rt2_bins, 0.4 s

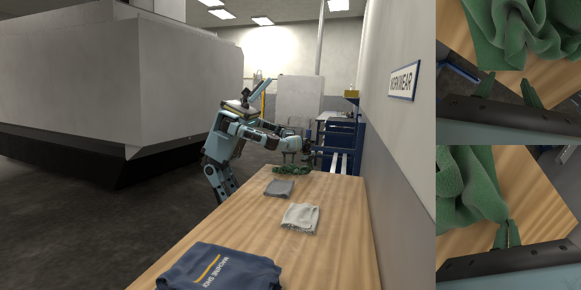R 630 53 858, 30 16 -94, 62 72 32, 5. L 438 163 851, 1 1 -100, -91 -42 -1, 55. Base. Camera 789 -2112 1449, -39 90 -20, 91 40 2

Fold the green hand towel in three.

0 128 128 128 128 128 128 239 152 142 128 129 129 75 128 128 128 128
